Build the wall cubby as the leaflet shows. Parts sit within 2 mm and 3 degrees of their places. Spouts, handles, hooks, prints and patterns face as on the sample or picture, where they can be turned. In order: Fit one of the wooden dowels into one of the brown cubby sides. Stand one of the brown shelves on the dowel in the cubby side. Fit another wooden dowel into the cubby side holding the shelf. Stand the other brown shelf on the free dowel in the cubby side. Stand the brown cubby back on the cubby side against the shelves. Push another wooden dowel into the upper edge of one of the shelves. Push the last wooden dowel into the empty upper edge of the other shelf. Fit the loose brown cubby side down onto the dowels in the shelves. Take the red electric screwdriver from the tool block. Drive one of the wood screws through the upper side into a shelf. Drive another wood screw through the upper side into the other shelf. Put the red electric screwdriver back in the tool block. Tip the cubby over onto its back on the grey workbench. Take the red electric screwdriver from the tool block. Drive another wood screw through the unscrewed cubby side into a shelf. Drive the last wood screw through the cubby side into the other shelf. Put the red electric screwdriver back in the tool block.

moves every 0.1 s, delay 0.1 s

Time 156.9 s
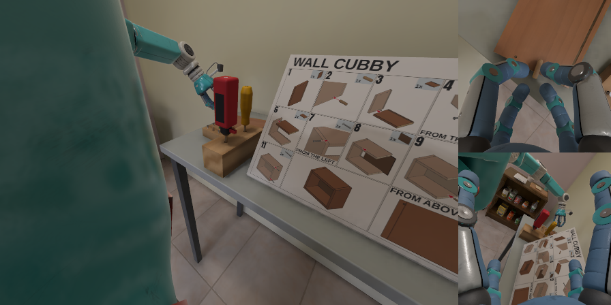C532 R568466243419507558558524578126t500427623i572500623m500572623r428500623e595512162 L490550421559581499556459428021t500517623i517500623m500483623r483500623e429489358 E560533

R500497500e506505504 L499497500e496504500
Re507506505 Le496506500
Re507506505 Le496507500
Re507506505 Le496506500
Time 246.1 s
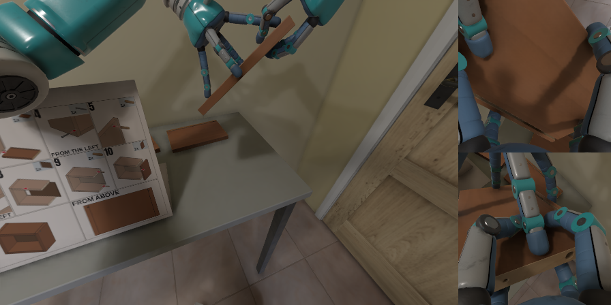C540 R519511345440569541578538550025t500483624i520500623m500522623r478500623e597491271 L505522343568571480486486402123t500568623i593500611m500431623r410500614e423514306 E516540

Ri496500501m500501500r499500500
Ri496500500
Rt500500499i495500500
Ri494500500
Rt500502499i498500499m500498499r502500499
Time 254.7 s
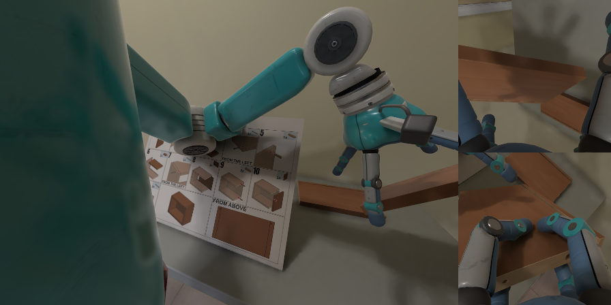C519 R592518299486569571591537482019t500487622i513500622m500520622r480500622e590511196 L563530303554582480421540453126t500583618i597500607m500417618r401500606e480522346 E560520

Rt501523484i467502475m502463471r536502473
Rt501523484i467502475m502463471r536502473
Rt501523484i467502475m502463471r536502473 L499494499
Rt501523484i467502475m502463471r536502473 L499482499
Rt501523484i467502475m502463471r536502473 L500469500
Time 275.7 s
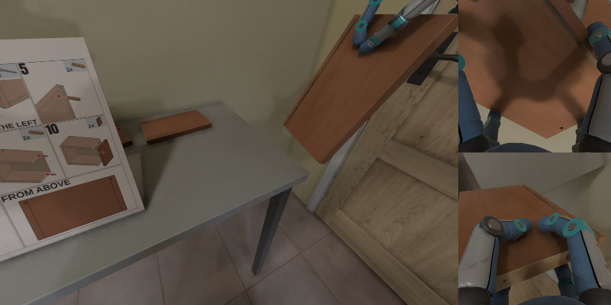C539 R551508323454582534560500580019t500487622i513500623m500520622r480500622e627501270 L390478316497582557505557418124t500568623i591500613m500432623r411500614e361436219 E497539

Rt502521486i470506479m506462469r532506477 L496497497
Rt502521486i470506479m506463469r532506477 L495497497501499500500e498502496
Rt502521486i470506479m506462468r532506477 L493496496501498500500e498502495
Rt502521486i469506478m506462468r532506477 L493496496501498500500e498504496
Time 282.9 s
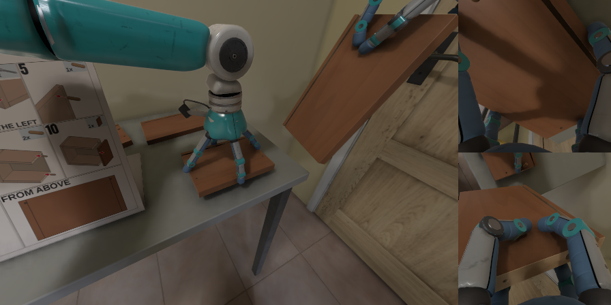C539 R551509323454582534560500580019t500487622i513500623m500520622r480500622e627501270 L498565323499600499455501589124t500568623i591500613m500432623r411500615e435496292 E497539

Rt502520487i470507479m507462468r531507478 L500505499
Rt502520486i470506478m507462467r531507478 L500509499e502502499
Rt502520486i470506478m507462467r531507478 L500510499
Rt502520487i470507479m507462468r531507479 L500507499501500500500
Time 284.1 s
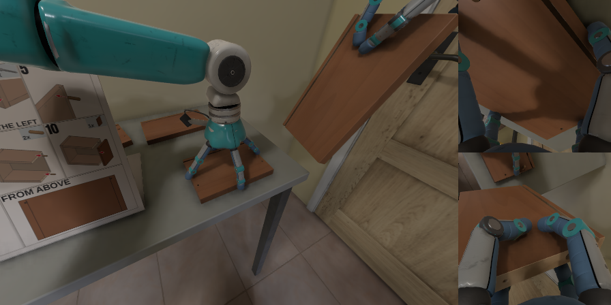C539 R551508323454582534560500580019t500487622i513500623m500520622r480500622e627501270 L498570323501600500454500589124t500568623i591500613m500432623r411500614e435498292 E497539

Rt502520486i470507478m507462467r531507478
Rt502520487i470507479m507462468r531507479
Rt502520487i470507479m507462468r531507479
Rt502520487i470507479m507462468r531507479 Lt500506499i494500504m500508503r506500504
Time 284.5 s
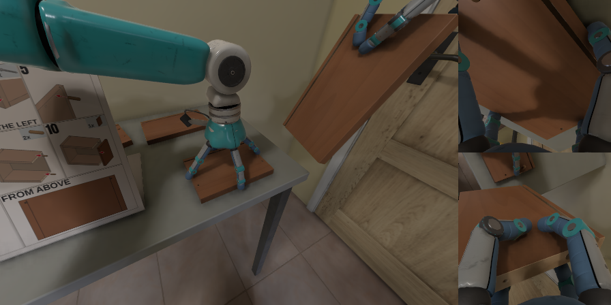C539 R551508323454582534560500580019t500487622i513500623m500520622r480500622e627501270 L498570323501600500454500589124t500568623i591500613m500432623r411500614e435498292 E497539

Rt502520487i470507479m507462468r531507479 Lt500508498m500492498
Rt502520487i470507479m507462468r531507479 Lm500491497
Rt502520487i470507479m507462468r531507479 Lt500508497i495500504m500489495
Rt502520487i470507479m507462468r531507479 Lm500492497
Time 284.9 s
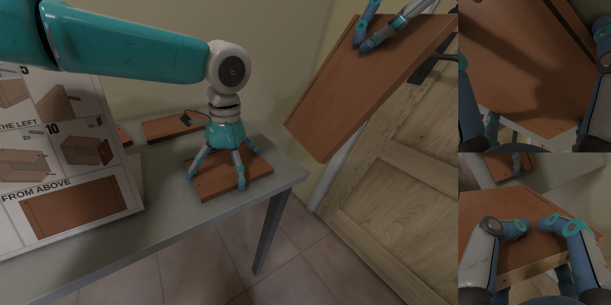C539 R551508323454582534560500580019t500487622i513500623m500520622r480500622e627501270 L498570323500600500454500589126t500577621i590500614m500424621r410500613e435498292 E497539

Rt502520487i470507479m507462468r530507479 Lt500502499i496500503m500497499
Rt502520487i470507479m507462468r530507479
Rt502520487i470507479m507462468r530507479
Rt502520487i470507479m507462468r530507479
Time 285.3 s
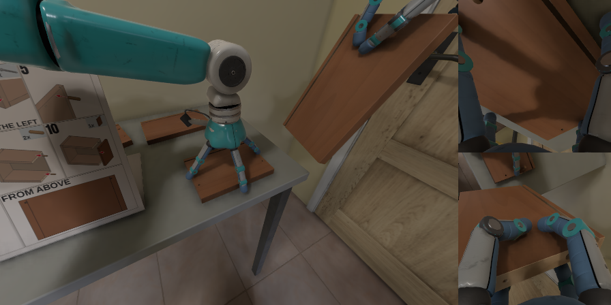C539 R551508323454582534560500580019t500487622i513500623m500520622r480500622e627501270 L498569323500600500454500589126t500579620i589500614m500420619r410500613e435498292 E497539

Rt502520487i470507479m507462468r530507479
Rt502520487i470507479m507462468r530507479
Rt502520487i470507479m507462468r530507479
Rt502520487i470507479m507462468r530507479
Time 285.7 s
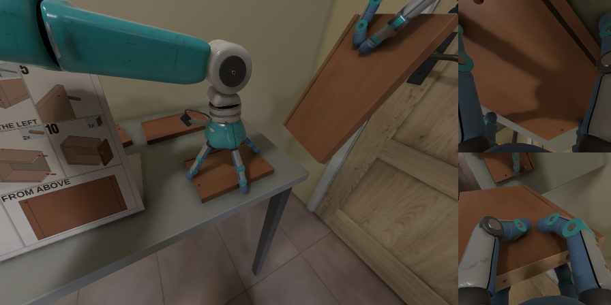C539 R551508323454582534560500580019t500487622i513500623m500520622r480500622e627501270 L498569323500600500454500589126t500579620i589500615m500421619r410500613e436498292 E497539

Rt502520487i470507479m507462468r530507479 L499496499
Rt502520487i470507479m507462468r530507479 L499485499
R495499500500499499500t502520487i470507479m507462468r530507479 L498472499500500499500m500503501
R485501503502497495500t502520487i470507479m507462468r530507479 L493464498502499497500m500502501
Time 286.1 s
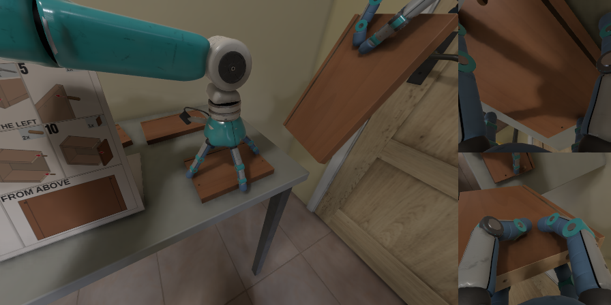C539 R550509323455582534559499580019t500487622i513500623m500520622r480500622e626501271 L498564323500600500454500589126t500579620i585500617m500421620r416500617e433495293 E497539

R473504507503496492500t502520487i470507478m507462467r530507479 L487459498504497495500t500499500
R463506510503494489500t502520487i470507478m507462467r530507479 L480456498505496493500
R459507511504492487500t502520487i470507479m507462468r530507479 L477455498506495491500
R457508511504492487500t502520487i471507479m507463468r530507479 L476454497506495490500
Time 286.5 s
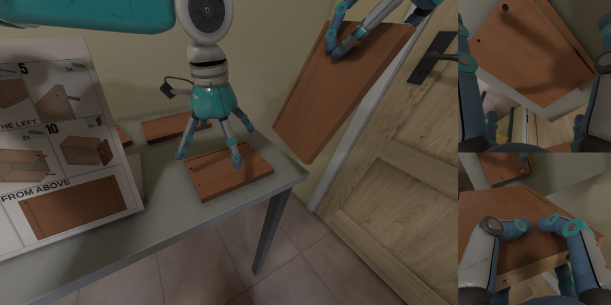C539 R539512327463586534553489584019t500487622i513500623m500520622r480500622e614499284 L491548323508599506450499587126t500578620i585500618m500422620r416500618e417487294 E497539

R457508511504493487500t502520487i470507479m507462468r530507479 L477454496507495490500
R459507511504493487500t502520487i470507478m507462467r530507479 L477455496507495491500e459482490
R464506509504493489500t502520487i470507478m507462467r530507479 L476455497506495491500e461481488
R472504506503495491500t502520487i470507479m507462468r530507479 L476454497506495490500e464481486
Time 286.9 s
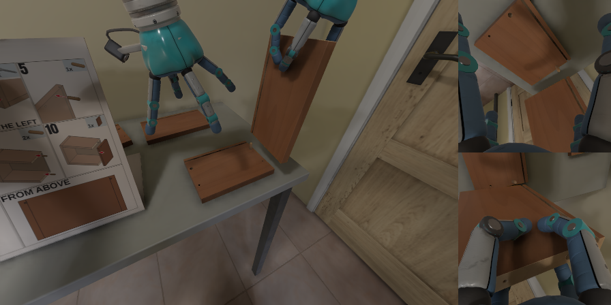C539 R519517333478590537538473589019t500487622i513500623m500520622r480500622e595495296 L480526322523595519443498582126t500578620i585500618m500422620r416500618e399480290 E497539

R483502504502497494500t502520487i470507479m507463468r530507479 L477455496507495490500
R493499501t502520487i470507479m507463468r530507479 L477455496507495490500
R499498499t502520487i470507478m507462467r530507479 L478456497506495491500
Rt502520487i470507478m507462467r530507479 L478456497506495491500
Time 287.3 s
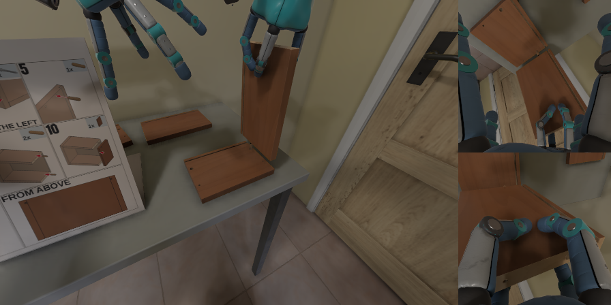C539 R515518335482591537534470589019t500487622i513500623m500520622r480500622e590494298 L471509322534589530437498577126t500578620i585500618m500422620r416500618e384473282 E497539

Rt502520487i470507479m507463468r530507480 L480461497506496492500
Rt502520487i470507479m507463468r530507479 L484470497504497494500
Rt502520487i470507479m507463468r530507480 L490480498503498496500
Rt502520487i470507478m507462467r530508479 L496490499
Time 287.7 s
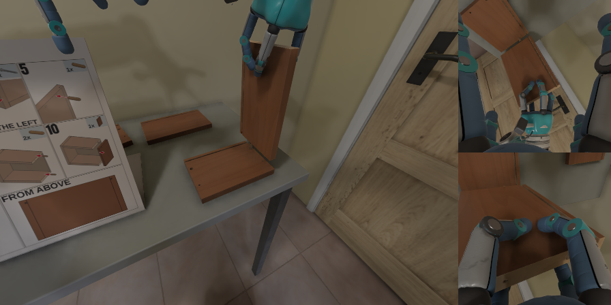C539 R515518335482591538534470589019t500487622i513500623m500520622r480500622e590494298 L464495321541583538432500574126t500578620i585500618m500422620r416500618e376468275 E497539

Rt502520487i470507478m507462467r530508479
Rt502520487i470507479m507463468r530508480
Rt502520487i470507479m507463468r530508479
Rt502520487i470507479m507463468r530508480
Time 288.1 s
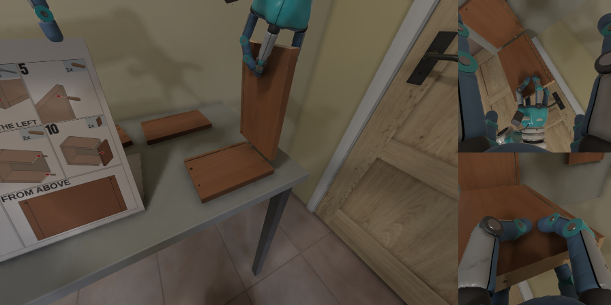C539 R515518335482591537534470589019t500487622i513500623m500520622r480500622e590494298 L463494321542582539432500573126t500578620i585500618m500422620r416500618e376468275 E497539

Rt502520487i470507478m507462467r530508479
Rt502520487i470507478m507462467r530508479 L500499498
Rt503520487i470507479m507463468r530508480
Rt503520487i470507479m507463468r530508480
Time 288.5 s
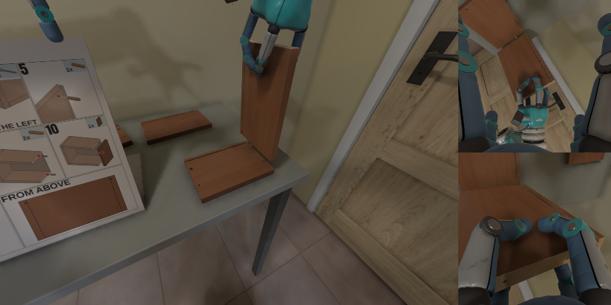C539 R515518335482591537534470589019t500487622i513500623m500520622r480500622e590494298 L463494321542582539432500573126t500578620i585500618m500422620r416500618e376468275 E497539

Rt503520487i470507479m507463468r530508480
Rt503520487i470507478m507462468r530508480
Rt503520487i470507478m507462468r530508480
R503501499501498501500t503520487i470507478m507463468r530508479
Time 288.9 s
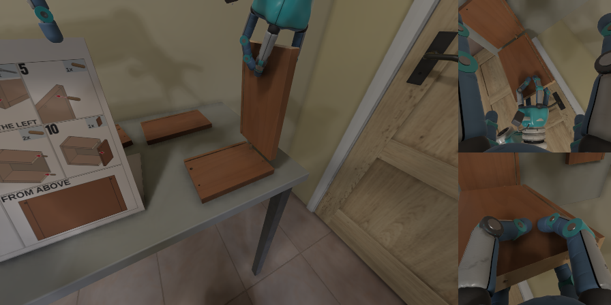C539 R515518335482591537534470589019t500487622i513500623m500520622r480500622e590494298 L463494321542582539432500573126t500578620i585500618m500422620r416500618e376468275 E497539

R505505501t503520487i470507479m507463468r530508480
R505504501500498501500t503520487i470507479m507463468r530508480
Rt503520487i470507478m507462468r530508480
R500497498500500500500t503520487i470507478m507462468r530508480
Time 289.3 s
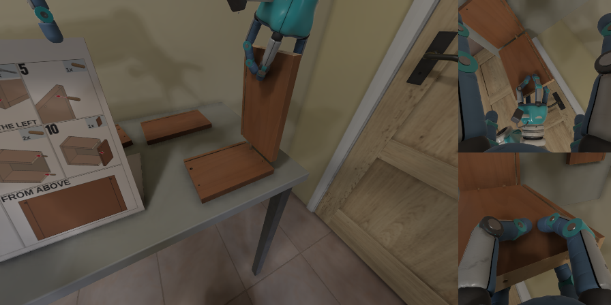C539 R516520335479590537532470590019t500487622i513500623m500520622r480500622e592496296 L463494321542582539432500573126t500578620i585500618m500422620r416500618e376468275 E497539

Rt503520487i470507478m507463468r530508479
Rt503520487i470507479m507463468r530508480
R500498499t503520487i470507479m507463468r530508480
R500501499t503520487i470507478m507463468r530508480
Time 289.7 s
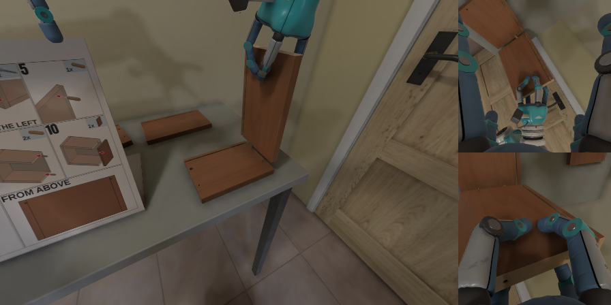C539 R516520335480590537532470590019t500487622i513500623m500520622r480500622e592496297 L463494321542582539432500573126t500578620i585500618m500422620r416500618e376468275 E497539

R500504498t503520487i470507478m507463468r530508480
R500506498t503520487i470507478m507463468r530508480
R500505499t503520487i470507478m507463468r530508479
R500505499t503519487i470507478m507462468r529508480
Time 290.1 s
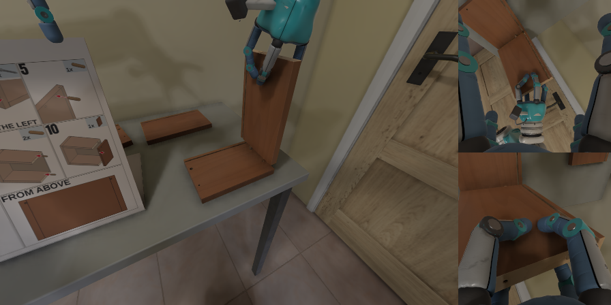C539 R516522335480590538532470590019t500487622i513500623m500520622r480500622e592497296 L463494321542582539432500573126t500578620i585500618m500422620r416500618e376468275 E497539

R500506499t503519487i469507478m507462468r529508480
R500505499t503519487i469507478m507462467r529508480
Rt503519487i470507478m507463468r529508480
Rt503519487i470507478m507463468r529508480
